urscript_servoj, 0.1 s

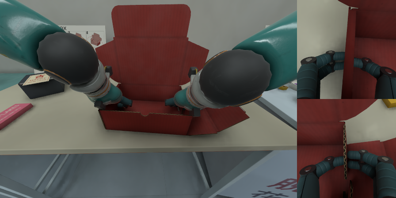R joints 88 45 -106 118 -157 76 29, 479 -116 18, 68 -3 -73, -4 -100 0, 2, tips 0 -10 129, 12 9 130, -12 9 130. L joints 91 47 -106 115 -144 66 16, 483 119 11, 56 1 -83, -5 -100 -5, 6, tips 0 15 128, 12 -7 130, -12 -8 130. Torso joints 474. Base. Head 0 35. Camera 194 0 244, 82 0 -57, 0 -100 0
servoj([1.5282, 0.7839, -1.8480, 2.0681, -2.7344, 1.3185, 0.4978]) # right
rq_move(251) # right
set_thumb([0.000, -0.010, 0.129]) # right
set_index([0.012, 0.009, 0.130]) # right
set_middle([-0.012, 0.009, 0.130]) # right
servoj([1.5872, 0.8145, -1.8470, 2.0039, -2.5170, 1.1485, 0.2792]) # left
rq_move(243) # left
set_thumb([0.000, 0.015, 0.128]) # left
set_index([0.012, -0.007, 0.130]) # left
set_middle([-0.012, -0.008, 0.130]) # left
set_torso([0.474])
set_base([0.000, 0.000, 0.0000])
set_head([-0.0006, 0.6102])

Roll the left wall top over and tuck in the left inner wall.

servoj([1.5488, 0.7991, -1.8345, 2.0976, -2.7188, 1.3401, 0.4914]) # right
rq_move(226) # right
set_thumb([0.000, -0.019, 0.130]) # right
set_index([0.012, 0.018, 0.130]) # right
set_middle([-0.012, 0.018, 0.130]) # right
servoj([1.5633, 0.7986, -1.8591, 1.9955, -2.5823, 1.1687, 0.3113]) # left
rq_move(255) # left
set_thumb([0.000, 0.013, 0.128]) # left
set_index([0.012, -0.004, 0.128]) # left
set_middle([-0.012, -0.004, 0.130]) # left
set_torso([0.473])
set_base([0.000, 0.000, -0.0002])
